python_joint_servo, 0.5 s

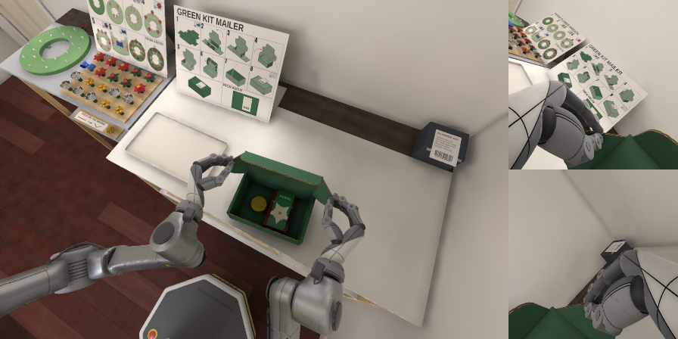R joints 1 17 -14 118 -14 -42 110, 637 -244 183, 75 61 -26, 63 -77 0, 0, tips 19 50 130, 23 63 134, 7 65 135, -12 68 130. L joints 16 11 -50 107 -51 -73 148, 616 29 183, 84 -48 -26, -50 -87 0, 0, tips 19 -49 130, 24 -61 134, 7 -63 135, -11 -68 130. Torso joints 813. Base. Camera 423 -171 728, 35 23 -91, 46 -89 -4
right.servo_j([0.022, 0.292, -0.250, 2.064, -0.250, -0.729, 1.928])
right.gripper.move(0.000)
right.move_thumb(0.019, 0.050, 0.130)
right.move_index(0.023, 0.063, 0.134)
right.move_middle(0.007, 0.065, 0.135)
right.move_ring(-0.012, 0.068, 0.130)
left.servo_j([0.281, 0.185, -0.865, 1.870, -0.890, -1.267, 2.575])
left.gripper.move(0.000)
left.move_thumb(0.019, -0.049, 0.130)
left.move_index(0.024, -0.061, 0.134)
left.move_middle(0.007, -0.063, 0.135)
left.move_ring(-0.011, -0.068, 0.130)
torso.move(0.813)
base.move(0.000, 0.000, 0.000)

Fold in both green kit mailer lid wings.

right.servo_j([0.001, 0.170, -0.344, 2.066, -0.559, -0.845, 2.070])
right.move_thumb(0.020, 0.072, 0.118)
right.move_index(0.021, 0.043, 0.126)
right.move_middle(0.006, 0.057, 0.131)
right.move_ring(-0.012, 0.064, 0.129)
left.servo_j([0.298, 0.025, -0.902, 1.747, -1.019, -1.422, 2.598])
left.move_thumb(0.019, -0.071, 0.119)
left.move_index(0.022, -0.045, 0.127)
left.move_middle(0.006, -0.054, 0.131)
left.move_ring(-0.011, -0.064, 0.129)
